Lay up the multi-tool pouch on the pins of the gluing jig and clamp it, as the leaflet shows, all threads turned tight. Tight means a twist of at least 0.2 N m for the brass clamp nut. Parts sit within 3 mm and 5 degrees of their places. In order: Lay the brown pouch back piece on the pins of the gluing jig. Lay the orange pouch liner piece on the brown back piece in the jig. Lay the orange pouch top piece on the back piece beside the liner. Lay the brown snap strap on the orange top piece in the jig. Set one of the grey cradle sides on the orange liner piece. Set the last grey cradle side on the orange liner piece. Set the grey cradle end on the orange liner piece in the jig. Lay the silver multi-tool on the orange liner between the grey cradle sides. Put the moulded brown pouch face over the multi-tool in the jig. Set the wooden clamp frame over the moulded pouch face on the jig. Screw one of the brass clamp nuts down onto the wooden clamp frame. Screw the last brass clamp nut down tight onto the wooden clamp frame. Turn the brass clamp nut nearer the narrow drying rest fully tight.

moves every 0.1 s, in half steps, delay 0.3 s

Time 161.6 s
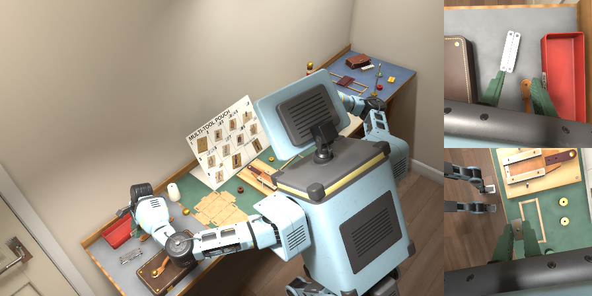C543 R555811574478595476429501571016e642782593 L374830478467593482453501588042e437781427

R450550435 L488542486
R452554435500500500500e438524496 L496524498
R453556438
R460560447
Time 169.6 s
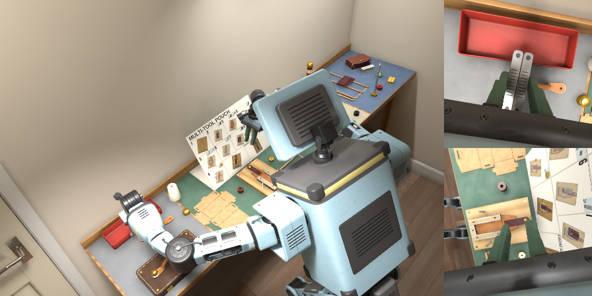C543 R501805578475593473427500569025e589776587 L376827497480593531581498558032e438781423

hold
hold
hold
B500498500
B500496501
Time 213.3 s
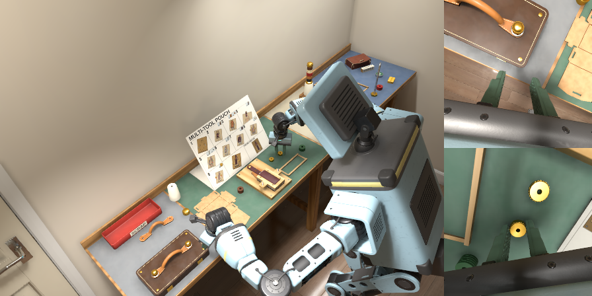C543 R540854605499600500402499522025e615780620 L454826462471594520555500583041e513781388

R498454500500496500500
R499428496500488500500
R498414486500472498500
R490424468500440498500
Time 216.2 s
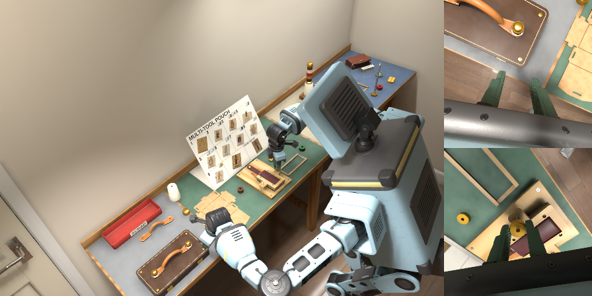C543 R532838565500600500528500404025e596773609 L454826462471594520555500583041e513781388

R502510500
R500512500
R500496500
hold
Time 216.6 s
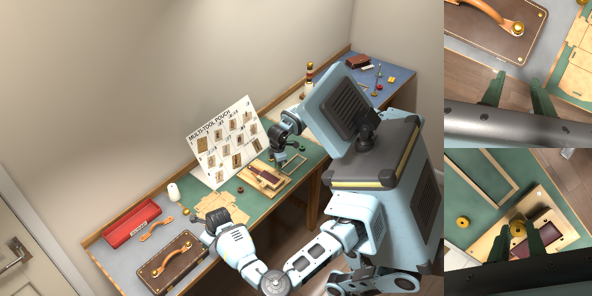C543 R534840565500600500528500404025e597774610 L454826462471594520555500583041e513781388

hold
hold
hold
hold
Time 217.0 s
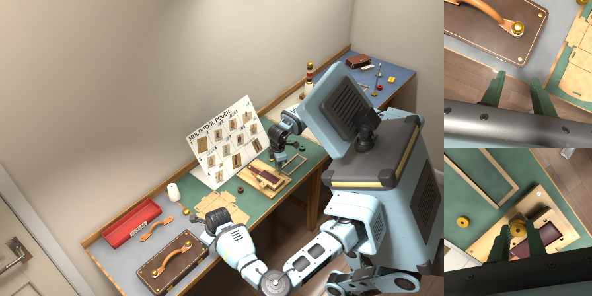C543 R534839565500600500528500404025e597774610 L454826462471594520555500583041e513781388

hold
R498498500
R498500500
R498504500
R500510500
R500500500
hold
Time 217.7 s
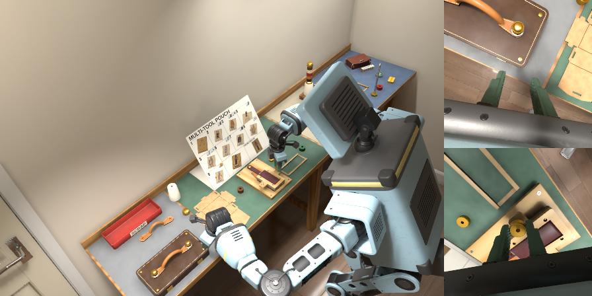C543 R533839565500600500528500404025e597774610 L454826462471594520555500583041e513781388

hold
hold
hold
hold
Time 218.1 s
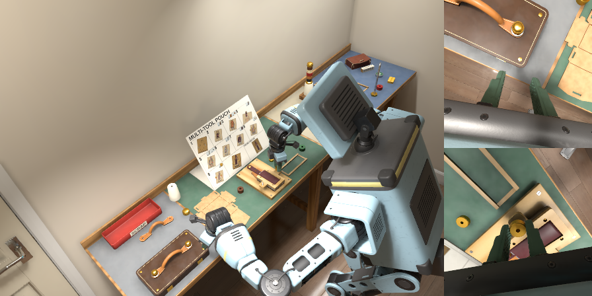C543 R533839565500600500528500404025e597774610 L454826462471594520555500583041e513781388

hold
hold
R500502502
R500506502
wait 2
R500502500
hold
R500504500
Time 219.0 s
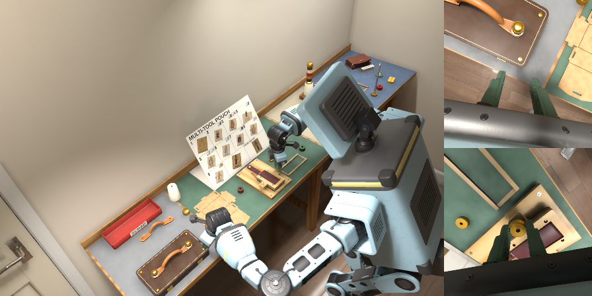C543 R533840565500600500528499404025e597775610 L454826462471594520555500583041e513781388

R500504500
R500506500
hold
R498504500
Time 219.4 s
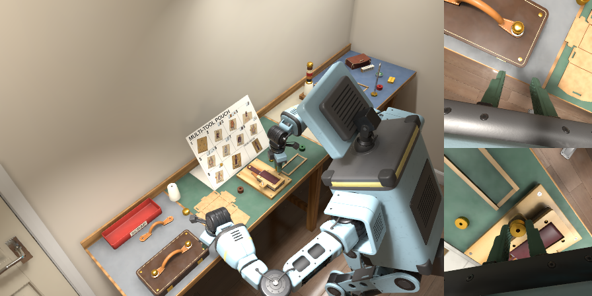C543 R533841565500600500528500404025e597775610 L454826462471594520555500583041e513781388

R498504500
R500506502
R500506502
R500504502502500500500
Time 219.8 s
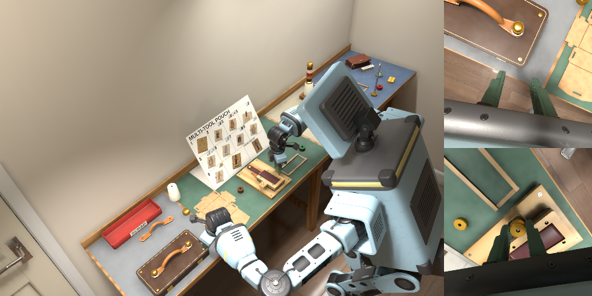C543 R533842565500600500528500404025e597776610 L454826462471594520555500583041e513781388

hold
R500506502
hold
R500504502
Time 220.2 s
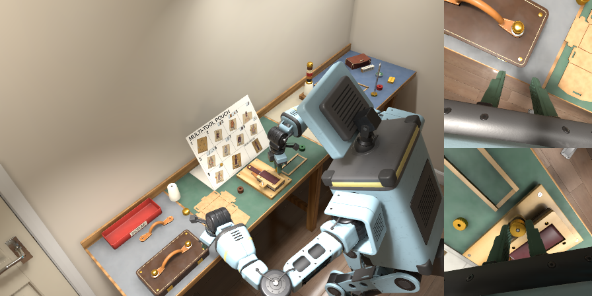C543 R533842565500600500528500404025e597776610 L454826462471594520555500583041e513781388

hold
R500504500
hold
R500504502
hold
hold
R502504502
R502504500
hold
R500506500
R498504500
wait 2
R496504501
R496504503
R498504504
R497504506
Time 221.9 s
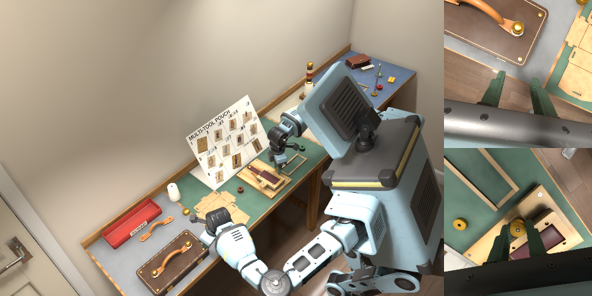C543 R533842565501600500528500404025e596776610 L454826462471594520555500583041e513781388

hold
R499504506
R501504506
hold
R503504504
R504506502
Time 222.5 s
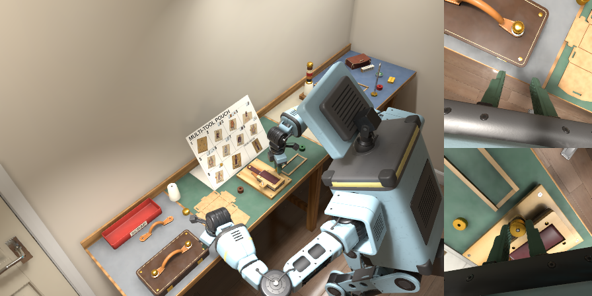C543 R533842565500600500528500404025e597776610 L454826462471594520555500583041e513781388

R504506501
R502506498500498498500
hold
R504504499
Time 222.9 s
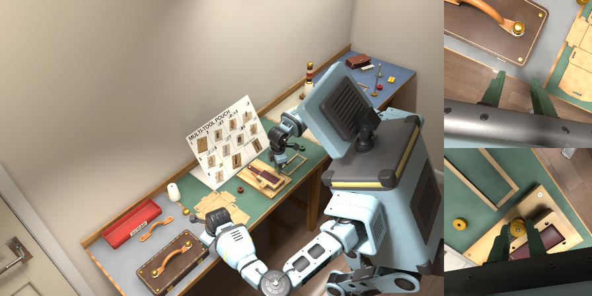C543 R533842565500600500528500404025e597776610 L454826462471594520555500583041e513781388

R506504499500500500500
R504504497
R505506495
R505506493
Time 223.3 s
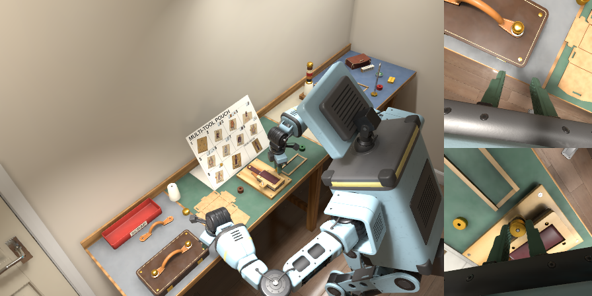C543 R533842565500600500529500404025e597776610 L454827462471594520555500583041e513781388

R505504491
R505506489
R503504490
R501504492
R501504496500498500500
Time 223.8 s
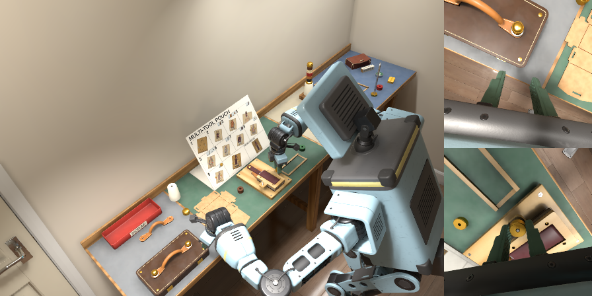C543 R533842565499600501528501404025e597776610 L454826462471594519555500583041e513781388

hold
R498500498
R500498500
R500498502
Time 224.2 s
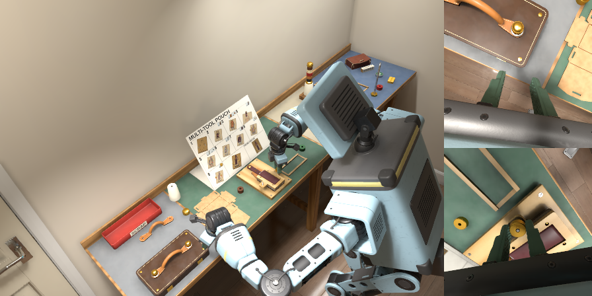C543 R533842565499600502528502404025e597776610 L454826462471594520555500583041e513781388

R500500502
R500502502
R500504502
R500506502
R500508502
R500506502
R496506503
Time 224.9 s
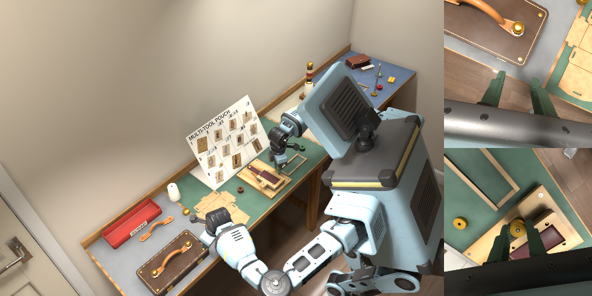C543 R533842565499600501529501404025e597776610 L454826462471594520555500583041e513781388

R491506505
R493504507
R495504509
R497504508502500500500
R501504504500500500500
hold
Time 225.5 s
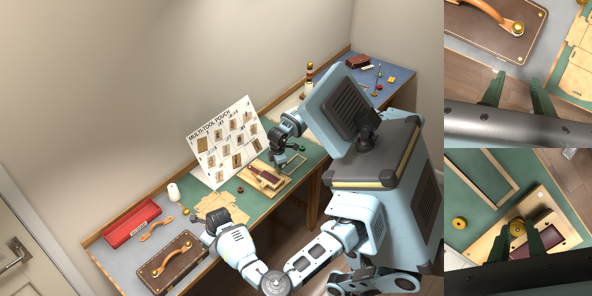C543 R533842565500600500529500404025e596776610 L454826462471594520555500583041e513781388

R504504502500500498500
R504500501
R504498499
R502500496
R502502496
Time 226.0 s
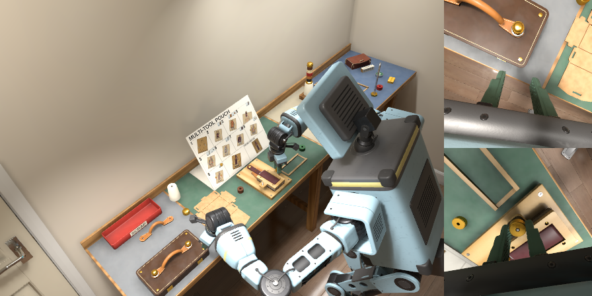C543 R533842565500600500529500404025e597776610 L454826462471594520555500583041e513781388

R504504497
R504508497
hold
R502508498
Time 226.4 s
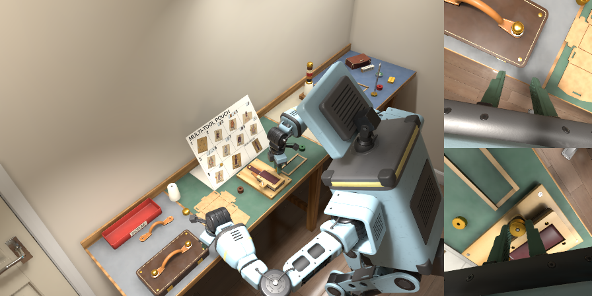C543 R533842565500600500529500404025e596776610 L454826462471594520555500583041e513781388

R502506498498498498500
R504506499
hold
R506506501
R506506503
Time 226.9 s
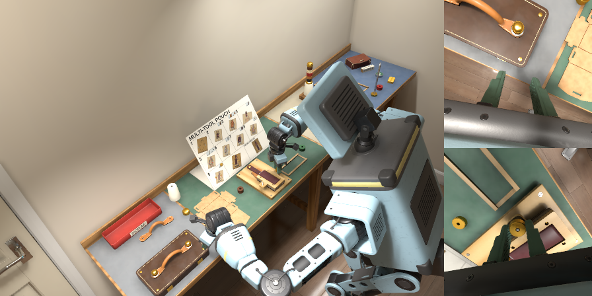C543 R533842565500600500530500404025e596776610 L454826462471594520555500583041e513781388

R508506503
R512506503
hold
R512504503
R510502503
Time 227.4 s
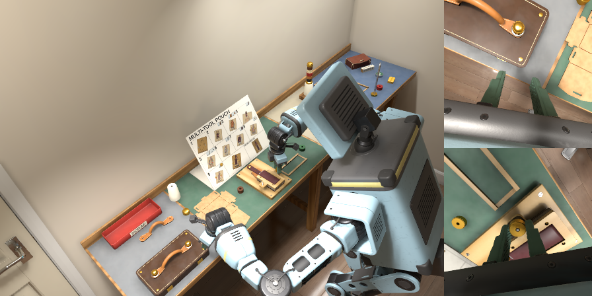C543 R533842565499600499530500405025e597776610 L454827462471594520555500583041e513781388

R506498503
R504500502
R504502502
R504504502
R504508502
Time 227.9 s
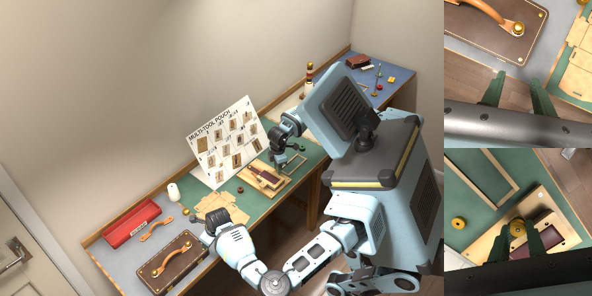C543 R533842565500600499530499405025e597777610 L454827462471594520555500583041e513781388

R504510502
R504508502
R502508500500498498500
hold
R500506500
hold
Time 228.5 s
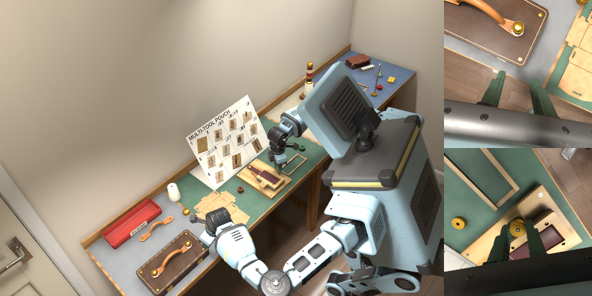C543 R533842565500600499530499405025e597777610 L454826462471594520555500583041e513781388

R502506498
R504504499
hold
R504506497
R507506495
R507506493
